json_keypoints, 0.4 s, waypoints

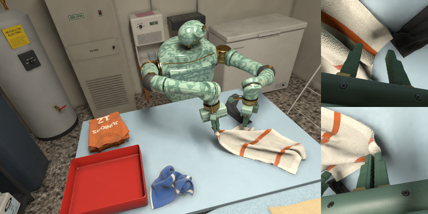R 656 -42 917, 10 15 -98, -13 -98 -16, 3. L 606 148 857, 2 0 -100, -72 70 -1, 40. Base. Camera 1284 -369 1584, -80 11 -60, 22 97 -12
{"right": {"points": [644.2, -60.0, 1034.5, 657.4, -30.4, 918.4, 654.4, -52.9, 914.6]}, "left": {"points": [604.1, 148.0, 977.2, 584.5, 169.5, 856.9, 627.8, 127.5, 857.5]}, "base": [0.0, 0.0, 0.000]}

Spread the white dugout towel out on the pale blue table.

{"right": {"points": [644.6, -40.6, 1034.6, 657.8, -12.0, 918.3, 655.3, -32.6, 914.9]}, "left": {"points": [602.7, 166.6, 977.9, 583.0, 187.9, 857.6, 626.6, 146.2, 858.2]}, "base": [-0.6, -11.8, -0.011]}
